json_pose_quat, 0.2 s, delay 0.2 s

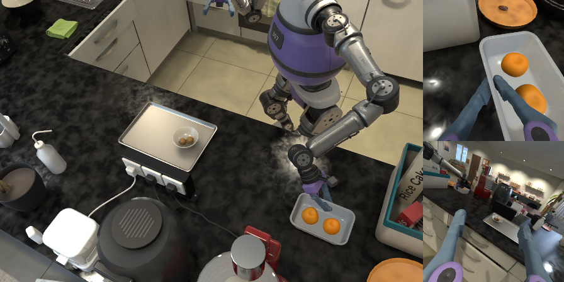R 394 -107 292, 37 92 -7, 92 -36 12, 100. L 312 778 79, -27 62 -73, 76 61 24, 2. Camera 735 1185 1232, -10 -57 -81, -95 30 -10
{"right": {"position": [0.394, -0.107, 0.292], "rotation": [0.348, -0.582, -0.443, -0.586], "gripper": 0.100}, "left": {"position": [0.312, 0.778, 0.079], "rotation": [0.265, -0.365, -0.857, -0.251], "gripper": 0.002}}

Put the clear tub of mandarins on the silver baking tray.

{"left": {"position": [0.338, 0.733, 0.089], "rotation": [0.244, -0.415, -0.833, -0.271], "gripper": 0.000}}
